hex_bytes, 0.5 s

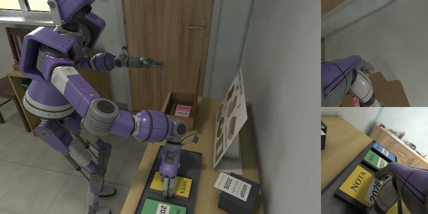R 40 757 558, 0 100 -2, -29 -2 -96, 86, tips 15 -4 124, 24 97 125, 7 97 125, -10 41 61. L -34 538 1204, 67 -13 -73, -73 -26 -63, 96, tips 15 12 123, 21 -106 124, 4 -106 125, -13 -107 122. Base. Camera 774, 0 57 82, 100 0 0

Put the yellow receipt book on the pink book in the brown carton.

6FE66D50C8097FE63B4228008008008008008008008008008008187CD800800800800800800000800800800800800800800800800800800800800800800
